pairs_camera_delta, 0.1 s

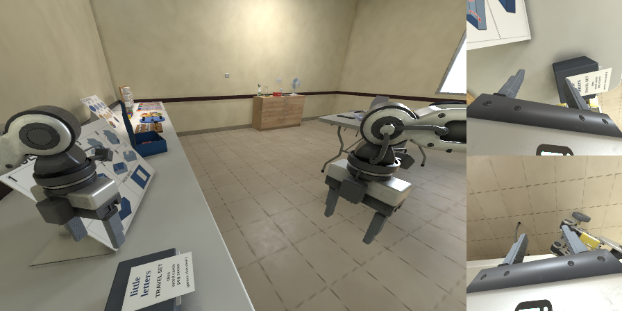R 238 140 351, 0 91 42, 51 36 -78, 68. L -257 154 321, 0 91 42, 98 8 -16, 76. Base. Camera 411, 0 -91 -42

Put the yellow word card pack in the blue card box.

R: position x=+0 y=+0 z=+0 | L: position x=-24 y=+12 z=-18 rotation rx=+1.0 ry=-1.4 rz=-0.6 | base forward=+0 left=+0 turn_left=+0.0
